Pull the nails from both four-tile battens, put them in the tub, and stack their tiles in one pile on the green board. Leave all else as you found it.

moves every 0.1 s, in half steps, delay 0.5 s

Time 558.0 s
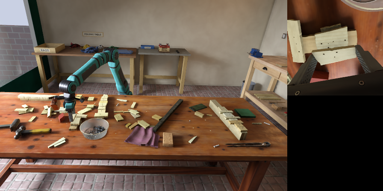C526 R383677518500600500516500401080

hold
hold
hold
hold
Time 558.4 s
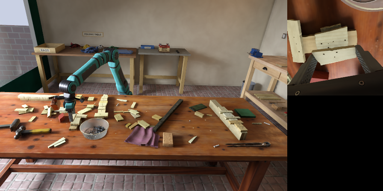C526 R383677518500600500516500401080

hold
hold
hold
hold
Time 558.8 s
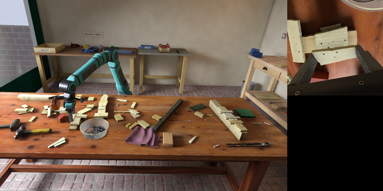C526 R383677518500600500516500401080

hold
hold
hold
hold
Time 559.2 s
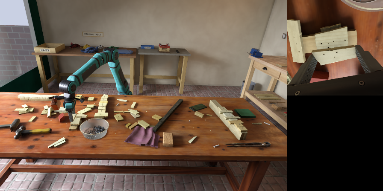C526 R383677518500600500516500401080

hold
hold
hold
R512508502
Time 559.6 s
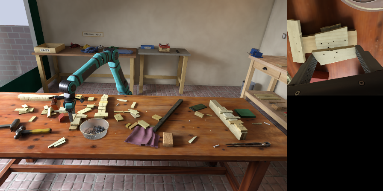C526 R383677518500600500516500401080

R521518505
R525524505502502500500
R521524505
R512522502
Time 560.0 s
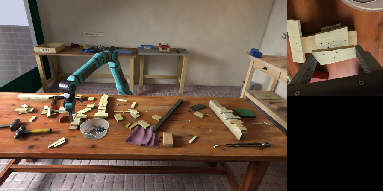C526 R383677518500600500516500401080

R506520503500500500500
R504514501
R502508502
hold
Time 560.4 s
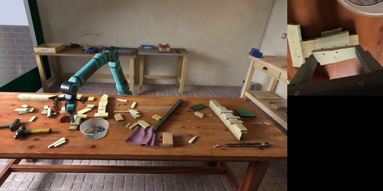C526 R385680518500600500515500401080

hold
hold
hold
hold
